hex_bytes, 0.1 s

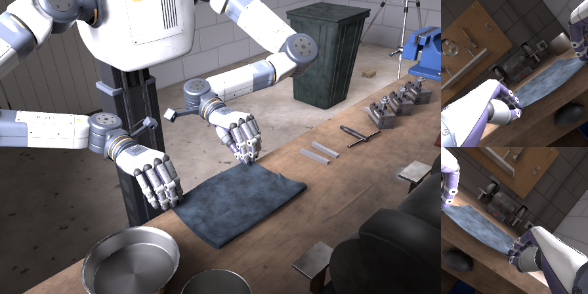R -114 478 587, 46 77 -45, 55 -64 -53, 0, tips 15 40 125, 21 54 126, 4 51 126, -13 49 122, -28 49 110. L 34 477 720, 39 76 -51, -46 64 61, 0, tips 15 -40 125, 21 -53 126, 4 -52 125, -13 -47 121, -27 -50 110. Base. Camera 1371, -3 52 85, 100 5 0

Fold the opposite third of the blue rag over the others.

7FB8207E982C804803FFF8008167FD8017EC7F78008008008008008008008008007FE7DF7EB7D38017FFFFF8007EA80480280F7FE800810800800800800800800800800800800
